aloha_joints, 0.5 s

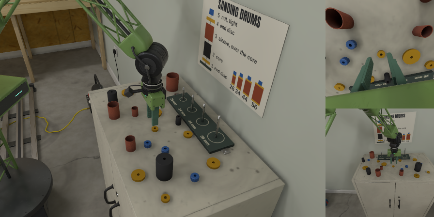R joints 3 40 96 0 44 -36, 889 -46 48, -1 0 -100, -55 84 0, 37. Torso joints 618. Base. Camera 1069 -783 656, -15 79 -59, 98 20 1
[0.054, 0.705, 1.682, -0.007, 0.760, -0.628, 0.35, 0.618, 0.000, 0.000, 0.000]

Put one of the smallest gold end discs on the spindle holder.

[0.045, 0.729, 1.682, -0.004, 0.728, -0.647, 0.35, 0.618, 0.000, 0.000, 0.000]
